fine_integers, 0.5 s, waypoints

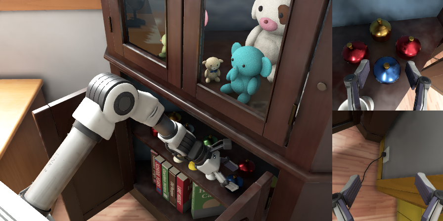R 489 -297 17, 58 39 -71, 80 -42 43, 96. L 695 214 62, 59 -50 -64, -67 -74 -4, 68. Camera 154 -244 867, 42 67 -62, 84 -55 -2
48856,-29744,1656,23484,16775,11761,9600,69478,21411,6211,24331,-9714,11729,6799

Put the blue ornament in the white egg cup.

48842,-29765,1652,23469,16770,11775,9600,69867,21217,3689,24785,-9835,10335,6798
